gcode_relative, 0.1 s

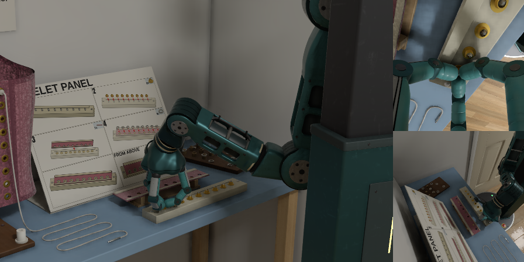R 266 279 773, 0 0 -100, -95 -31 0, 4, tips 0 -10 136, 9 5 137, -9 5 137. Base. Camera -1028 729 1391, 88 -36 -30, -37 -93 3

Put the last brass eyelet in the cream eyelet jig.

G91 G1 X0.0 Y0.0 Z0.0 A0.0 B0.0 C0.0 S6.0
M100 (thumb) 0.0 -1.1 0.1
M100 (index) 0.0 1.0 0.0
M100 (middle) 0.0 1.0 0.0
